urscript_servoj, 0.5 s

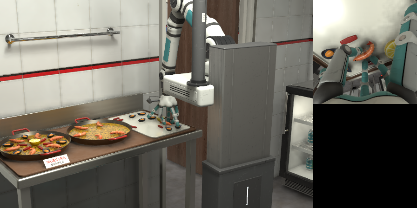R joints 1 51 114 0 16 75, 506 -7 29, 0 0 -100, 25 -97 0, 30, tips 0 -23 147, 111 -36 131, 13 19 147, -13 19 147, -112 -36 130. Torso joints 889. Base. Camera -1373 1090 705, 85 -46 -26, -48 -88 0
servoj([0.0174, 0.8838, 1.9838, -0.0016, 0.2751, 1.3011])
rq_move(207)
set_thumb([0.000, -0.023, 0.147])
set_index([0.111, -0.036, 0.131])
set_middle([0.013, 0.019, 0.147])
set_ring([-0.013, 0.019, 0.147])
set_little([-0.112, -0.036, 0.130])
set_torso([0.889])
set_base([0.000, 0.000, 0.0000])

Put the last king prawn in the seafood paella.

servoj([0.0185, 0.9010, 1.9768, -0.0006, 0.2639, 1.2991])
rq_move(239)
set_thumb([0.000, -0.014, 0.146])
set_index([0.113, -0.037, 0.129])
set_middle([0.009, 0.012, 0.147])
set_ring([-0.008, 0.010, 0.147])
set_little([-0.112, -0.036, 0.129])
set_base([0.000, 0.000, 0.0001])
